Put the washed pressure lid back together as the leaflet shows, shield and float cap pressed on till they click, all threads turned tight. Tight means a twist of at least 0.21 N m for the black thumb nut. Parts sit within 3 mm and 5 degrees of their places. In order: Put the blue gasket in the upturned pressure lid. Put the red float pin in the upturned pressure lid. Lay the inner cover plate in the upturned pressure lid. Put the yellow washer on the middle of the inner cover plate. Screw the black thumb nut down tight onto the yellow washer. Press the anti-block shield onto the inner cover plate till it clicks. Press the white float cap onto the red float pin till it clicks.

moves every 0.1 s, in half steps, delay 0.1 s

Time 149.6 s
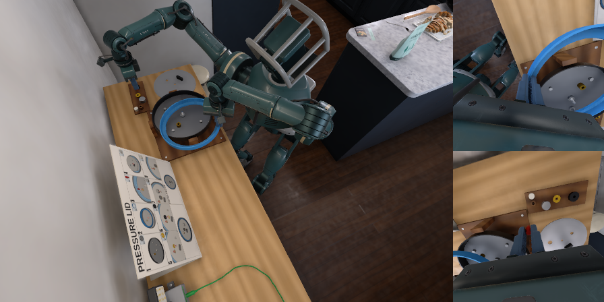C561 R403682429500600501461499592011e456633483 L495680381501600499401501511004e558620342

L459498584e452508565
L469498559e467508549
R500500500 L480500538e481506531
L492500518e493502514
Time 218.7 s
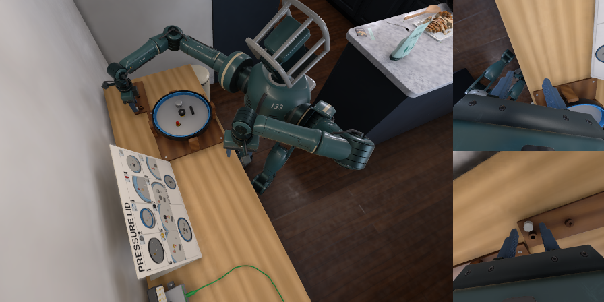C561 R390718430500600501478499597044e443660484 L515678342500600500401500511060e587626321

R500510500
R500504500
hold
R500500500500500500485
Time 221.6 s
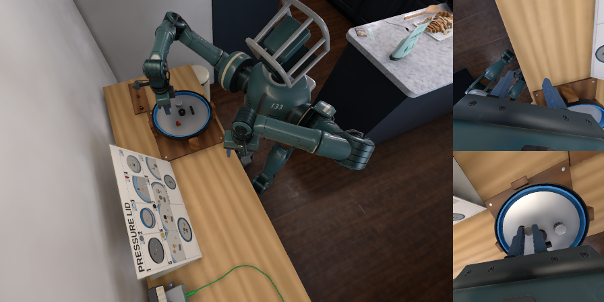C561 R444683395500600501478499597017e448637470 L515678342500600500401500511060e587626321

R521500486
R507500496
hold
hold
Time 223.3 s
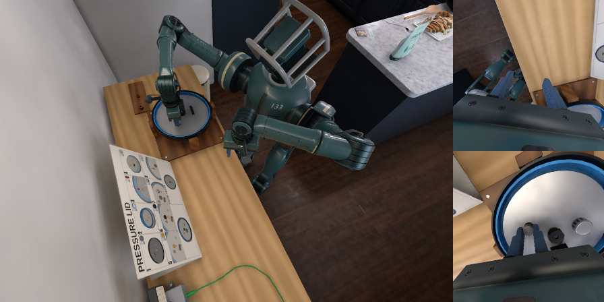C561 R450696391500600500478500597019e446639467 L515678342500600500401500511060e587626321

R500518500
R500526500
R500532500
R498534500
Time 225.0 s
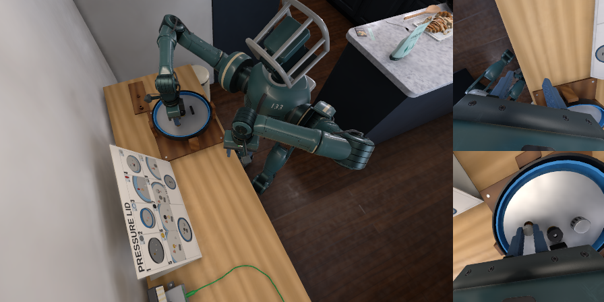C561 R450695391500600501478499597019e447638467 L515678342500600500401500511060e587626321

hold
hold
hold
R500496500
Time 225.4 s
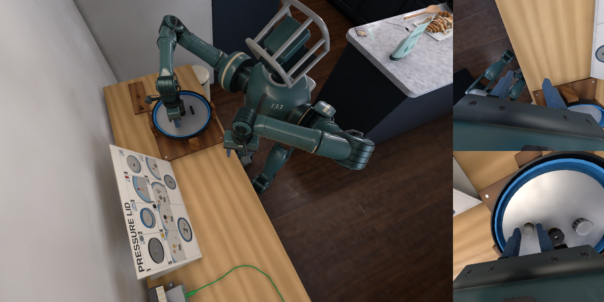C561 R450696391500600501478499597032e446638467 L515678342500600500401500511060e587626321

R498476500
R500452502500500500528e505490503
R504428516e510488514
R508414533
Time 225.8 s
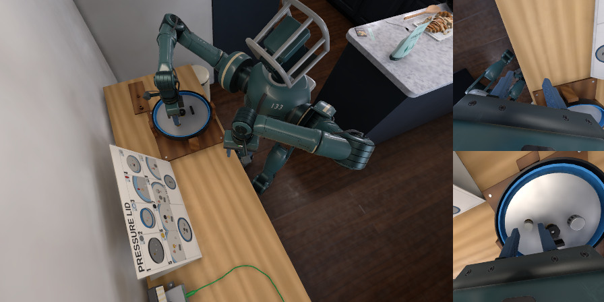C561 R450689392500600501478500597043e447637467 L515678342500600500401500511060e587626321

R512414549
R513422554
R512440549
R509458535
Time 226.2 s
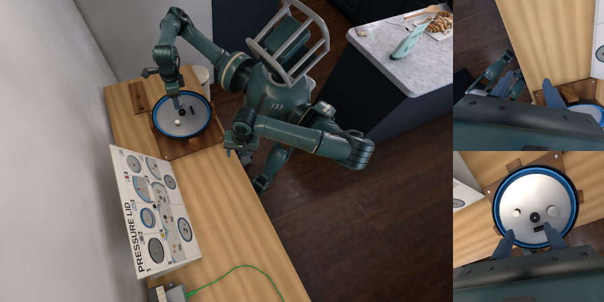C561 R452671402500600500478500598060e451635474 L515678342500600500401500511060e587626321

R504480517
hold
R498500500
hold
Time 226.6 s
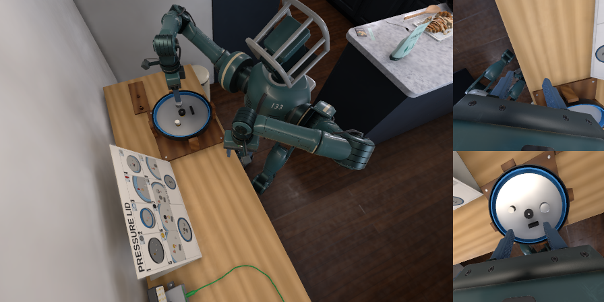C561 R453667405500600500478500597060e452634478 L515678342500600500401500511060e587626321

hold
hold
hold
hold
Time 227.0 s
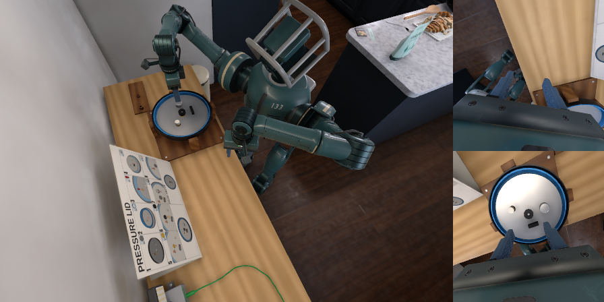C561 R453667405500600501478499597060e452634478 L515678342500600500401500511060e587626321

hold
hold
hold
hold
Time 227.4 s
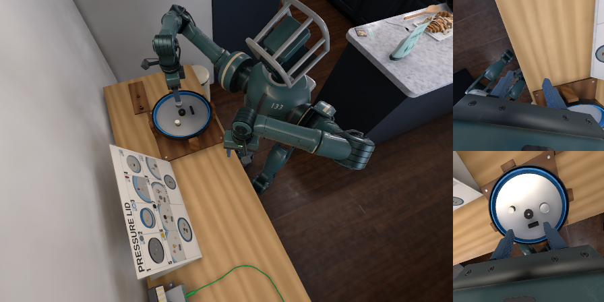C561 R453667405500600501478500597060e452634478 L515678342500600500401500511060e587626321

done
